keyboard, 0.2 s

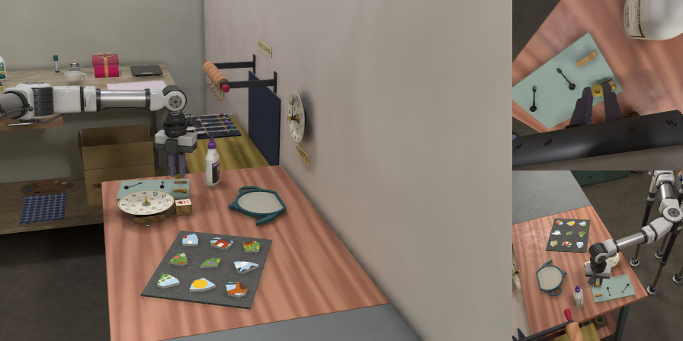R -222 682 1567, 1 100 -1, 97 -1 -23, 18. Base. Camera 744, 0 39 92, 100 -1 0

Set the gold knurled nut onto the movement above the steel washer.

> a14 r19 s36 q1 x3
